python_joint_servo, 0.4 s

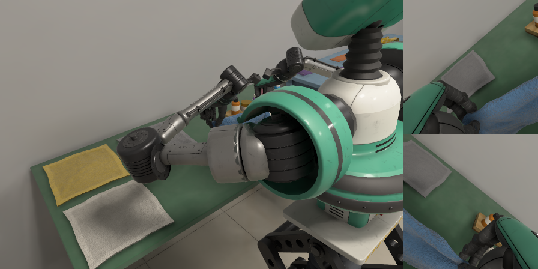R joints 40 58 -34 136 43 -93 57, 426 -189 204, 0 0 -100, 100 -4 0, 0, tips 18 33 124, 24 48 125, 6 46 125, -10 43 56, -22 42 51. L joints 75 35 -73 125 43 -97 76, 435 32 203, 0 0 -100, -100 4 0, 0, tips 18 -46 121, 24 -60 126, 5 -56 123, -10 -43 56, -22 -42 51. Torso joints 285. Base. Camera -212 577 694, 68 -51 -53, -62 -78 -4
right.servo_j([0.704, 1.007, -0.596, 2.380, 0.744, -1.630, 0.993])
right.gripper.move(0.000)
right.move_thumb(0.018, 0.033, 0.124)
right.move_index(0.024, 0.048, 0.125)
right.move_middle(0.006, 0.046, 0.125)
right.move_ring(-0.010, 0.043, 0.056)
right.move_little(-0.022, 0.042, 0.051)
left.servo_j([1.314, 0.619, -1.275, 2.173, 0.747, -1.686, 1.334])
left.gripper.move(0.000)
left.move_thumb(0.018, -0.046, 0.121)
left.move_index(0.024, -0.060, 0.126)
left.move_middle(0.005, -0.056, 0.123)
left.move_ring(-0.010, -0.043, 0.056)
left.move_little(-0.022, -0.042, 0.051)
torso.move(0.285)
base.move(0.000, 0.000, 0.000)

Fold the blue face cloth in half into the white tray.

right.servo_j([0.699, 1.012, -0.593, 2.379, 0.745, -1.625, 0.992])
right.move_thumb(0.019, 0.067, 0.108)
right.move_index(0.018, 0.032, 0.117)
right.move_middle(0.004, 0.030, 0.115)
right.move_ring(-0.011, 0.043, 0.056)
right.move_little(-0.021, 0.041, 0.051)
left.servo_j([1.315, 0.619, -1.275, 2.171, 0.747, -1.687, 1.333])
left.move_thumb(0.019, -0.070, 0.108)
left.move_index(0.020, -0.041, 0.118)
left.move_middle(0.005, -0.046, 0.118)
left.move_little(-0.021, -0.041, 0.051)
base.move(0.000, -0.003, 0.000)
